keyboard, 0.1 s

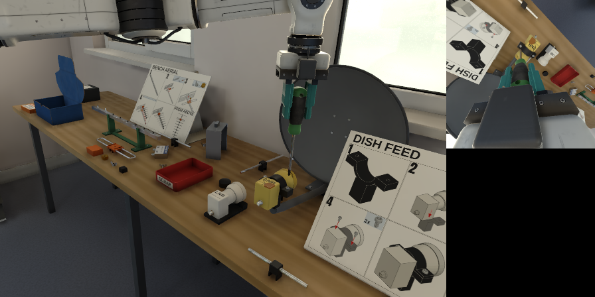R 160 200 669, 0 100 0, -100 0 -3, 33. Base. Camera 526, 1 39 92, 100 -2 0

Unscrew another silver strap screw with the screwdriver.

> f4 s1 e13 x33
